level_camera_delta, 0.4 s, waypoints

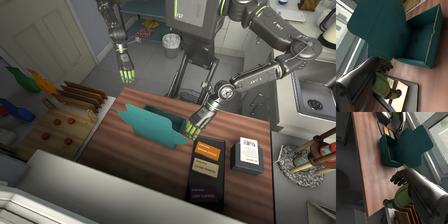R -227 637 663, -16 98 -9, 45 -1 -89, 58, tips 15 10 125, 21 83 125, 4 83 125, -12 84 122, -28 86 110. L 124 649 331, 6 98 -21, 89 4 45, 69, tips 15 -4 124, 21 -89 125, 4 -89 125, -13 -89 122, -28 -91 109. Base. Camera 770, -1 83 55, 100 1 0

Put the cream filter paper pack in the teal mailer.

R498500504501502499501t501500500i500500500m500500500r500500500l500500500 L484509468515446511499t500500500i500500500m500500500r500500500l500501500 B500500500
